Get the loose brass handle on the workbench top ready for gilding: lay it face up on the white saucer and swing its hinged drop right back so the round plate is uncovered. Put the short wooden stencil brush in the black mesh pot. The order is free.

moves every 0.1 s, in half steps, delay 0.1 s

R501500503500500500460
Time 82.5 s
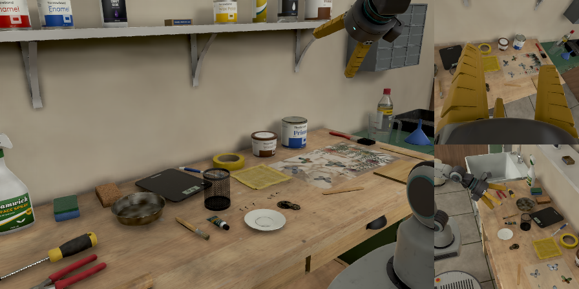C519 R571517463485554583583461541101e592485348

R495510504499498497460
R489524507495492493460
R480546514492486486500
R471566518489480480460
R462584522485474473460
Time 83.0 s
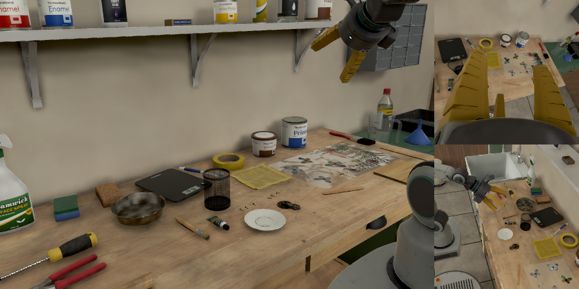C519 R568524465483558579576457548083e592484351

R456598525483468470463
R453608526481466469500
R453608526483464470500
R455600523485464471500
R459588520486468476500
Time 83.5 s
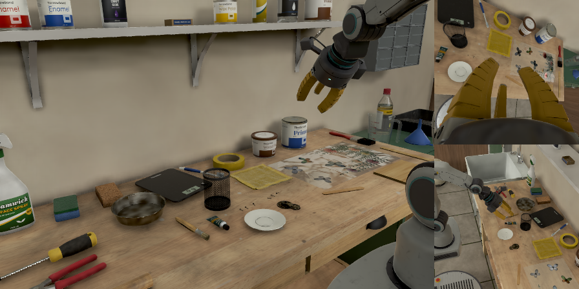C519 R557551471480575563544449574043e588481371

R468566516489476482500
R478544510493484489500
R488526505497490494500
R495512501499494497500
R497504501
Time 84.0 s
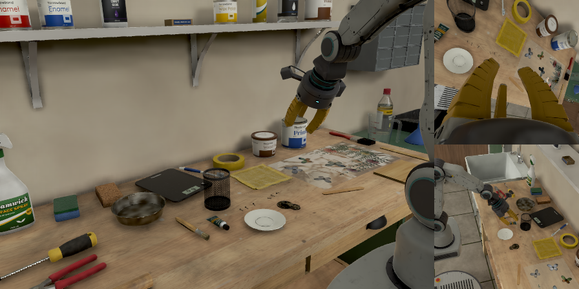C519 R550564474480582554524450583043e582482386

hold
hold
hold
R501504503
R501512503e499512502
R502526501498500499500e500526500
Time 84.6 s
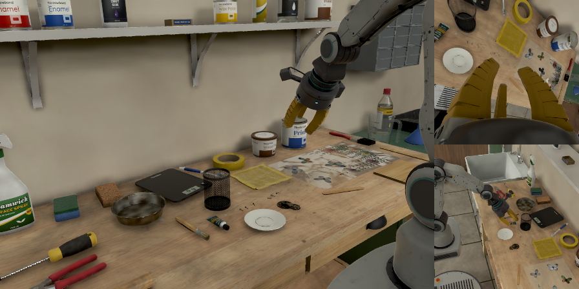C519 R550565474480582554523450583043e582482387

R500536500e500538500
R499546502e499542502
R501552503e498544503
R502550501e499544502
R502544501e500542500
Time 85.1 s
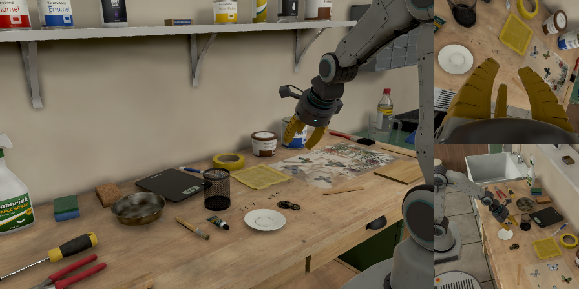C519 R550576474480582554523451584043e582492387

R499542502e500542500
R499542502e500542500
R499542502e500542500
R502542501e501542498
R502542501e501542498
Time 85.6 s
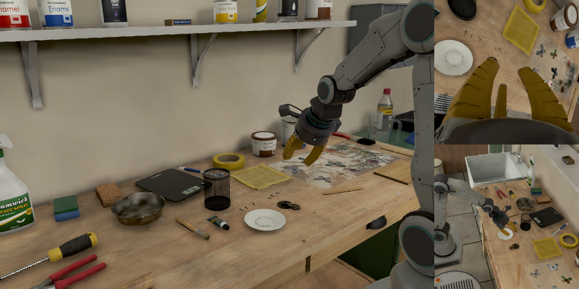C519 R550588474480582554523451584043e582503388

R502540501e501542498
R499542502e500542500
R499542502e500542500
R500542500e500542500
R502540501e501542498
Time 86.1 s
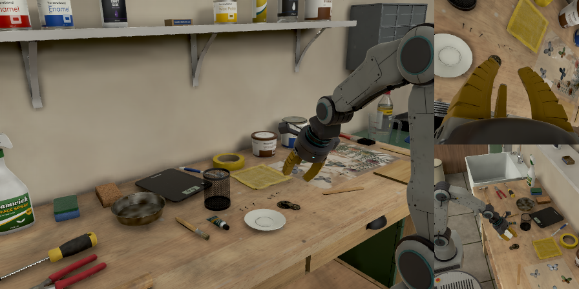C519 R550599474480582554523451584043e582515388

R502538501e501542498
R499530502e501540494
R499518502e501528494
hold
hold
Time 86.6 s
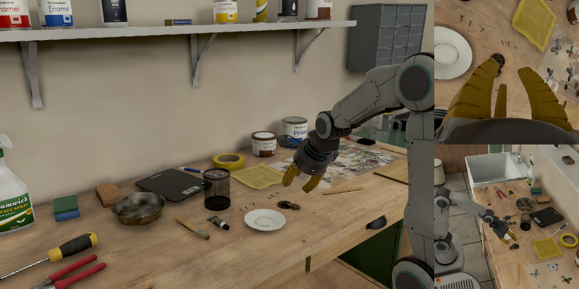C519 R550607474480582554523450584043e582525387

hold
hold
hold
R500506500494500499500
R501510503489500496500
R500516504481500494500
